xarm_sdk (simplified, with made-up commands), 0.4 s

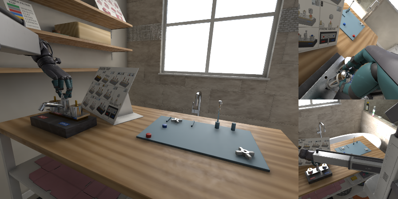R 533 515 140, 0 0 -100, 26 -97 0, 22, tips 15 28 122, 25 66 123, 6 65 123, -7 29 64, -17 31 57. Base. Camera 201 -141 273, 83 52 -22, 54 -84 3
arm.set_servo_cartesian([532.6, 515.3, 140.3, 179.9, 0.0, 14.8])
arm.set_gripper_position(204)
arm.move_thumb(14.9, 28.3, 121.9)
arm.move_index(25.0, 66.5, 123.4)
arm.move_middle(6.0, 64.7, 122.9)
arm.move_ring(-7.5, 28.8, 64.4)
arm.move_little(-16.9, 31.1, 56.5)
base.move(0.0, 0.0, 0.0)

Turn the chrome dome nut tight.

arm.set_servo_cartesian([533.8, 516.5, 140.3, 179.8, -0.3, 48.1])
arm.set_gripper_position(256)
arm.move_thumb(15.8, 24.4, 121.9)
arm.move_index(25.0, 70.0, 123.4)
arm.move_middle(6.9, 67.6, 123.3)
arm.move_ring(-7.4, 29.3, 64.7)
arm.move_little(-16.3, 30.7, 57.3)
base.move(0.0, -0.1, 0.0)
